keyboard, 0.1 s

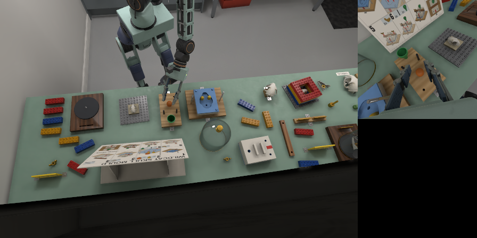R -23 937 479, -26 73 -63, -92 0 39, 44. Base. Camera 1028, 3 93 36, 100 -3 0

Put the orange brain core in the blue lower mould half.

-
